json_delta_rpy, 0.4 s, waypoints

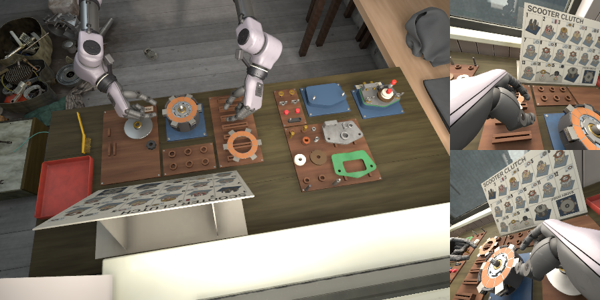R 358 -78 101, 4 86 -51, 98 -13 -14, 15, tips 15 26 124, 22 68 126, 5 44 74, -11 40 66, -27 38 60. L 407 166 95, 4 -69 -72, -98 -16 10, 16, tips 15 -25 124, 22 -68 126, 5 -43 74, -11 -40 66, -27 -37 59. Base. Camera 863 85 814, -41 6 -91, 15 99 0

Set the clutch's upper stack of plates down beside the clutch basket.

{"right": {"position": {"x": 0.0, "y": 2.1, "z": -2.6}, "rotation": {"roll": -0.8, "pitch": 0.0, "yaw": 0.0}, "thumb": {"thumb_x": -0.1, "thumb_y": 0.2, "thumb_z": 0.0}, "index": {"index_x": 0.6, "index_y": 0.1, "index_z": 0.1}, "middle": {"middle_x": 0.0, "middle_y": 0.1, "middle_z": 0.5}, "ring": {"ring_x": 0.0, "ring_y": 0.0, "ring_z": 0.3}, "little": {"little_x": 0.0, "little_y": 0.0, "little_z": 0.3}}, "left": {"position": {"x": -50.0, "y": -60.0, "z": 5.1}, "rotation": {"roll": -7.1, "pitch": -0.1, "yaw": -0.1}, "thumb": {"thumb_x": -0.1, "thumb_y": -0.1, "thumb_z": 0.0}, "index": {"index_x": 0.6, "index_y": -0.4, "index_z": 0.0}, "middle": {"middle_x": 0.0, "middle_y": 0.2, "middle_z": 0.5}, "ring": {"ring_x": -0.3, "ring_y": -0.5, "ring_z": -0.5}, "little": {"little_x": -0.2, "little_y": 0.1, "little_z": 0.1}}, "base": {"forward": -0.1, "left": 0.2, "turn_left": 0.0}}
